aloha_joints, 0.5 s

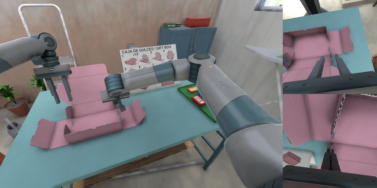R joints 93 27 -98 112 -126 82 -88, 684 -78 851, 59 -2 -81, 3 100 0, 2. L joints 99 19 -94 57 108 -107 39, 691 163 932, -29 1 -96, 3 100 0, 44. Torso joints 573. Base. Head -21 37. Camera 134 -30 1313, 74 -28 -61, -35 -94 0
[1.729, 0.326, -1.634, 1.003, 1.887, -1.870, 0.681, 0.34, 1.619, 0.467, -1.710, 1.948, -2.208, 1.432, -1.544, 0.02, 0.573, 0.000, 0.000, 0.000, -0.360, 0.650]

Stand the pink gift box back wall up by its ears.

[1.694, 0.360, -1.634, 1.087, 1.869, -1.824, 0.724, 0.35, 1.613, 0.465, -1.716, 1.946, -2.217, 1.430, -1.540, 0.00, 0.572, 0.000, 0.000, 0.000, -0.360, 0.650]
